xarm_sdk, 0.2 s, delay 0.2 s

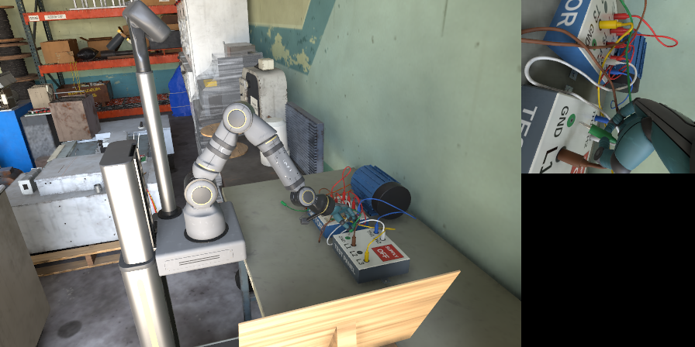R 534 -138 101, 51 -54 -67, 76 65 5, 2, tips 14 28 91, 16 47 92, 5 38 52. Base. Camera 39 -1062 764, 18 89 -41, 97 -23 -6
arm.set_servo_cartesian([534.1, -138.5, 101.3, 175.6, 47.9, 127.4])
arm.set_gripper_position(18)
arm.move_thumb(14.0, 28.1, 90.6)
arm.move_index(15.6, 46.5, 91.9)
arm.move_middle(5.3, 38.2, 52.3)
base.move(0.0, 0.0, 0.0)

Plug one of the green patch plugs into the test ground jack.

arm.set_servo_cartesian([532.8, -137.7, 97.1, 175.7, 47.9, 127.4])
arm.set_gripper_position(6)
arm.move_thumb(16.3, 40.7, 84.3)
arm.move_index(17.6, 35.5, 85.4)
arm.move_middle(5.4, 38.1, 52.4)
base.move(0.0, 0.2, 0.0)
